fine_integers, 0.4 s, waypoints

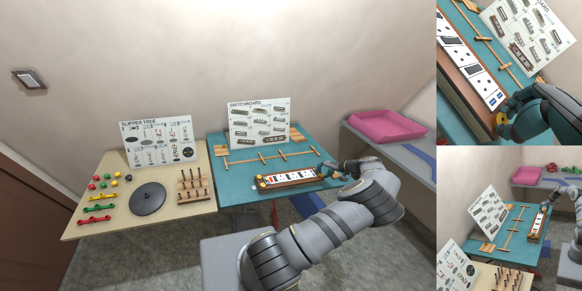R 359 -456 70, 0 0 -100, 99 13 0, 16, tips 11 24 104, 20 53 106, 5 52 105. Base. Head -10 44. Camera 19 143 695, 71 -12 -69, -17 -98 0
35930,-45638,6992,-20712,-23601,6,1581,1126,2414,10432,2043,5274,10584,514,5235,10487,0,0,0,-1735,7664

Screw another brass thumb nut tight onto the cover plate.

35853,-45584,6835,-28916,-12153,25,113,1436,4085,9951,1847,4331,10299,492,4657,10254,-4,14,0,-1727,7667
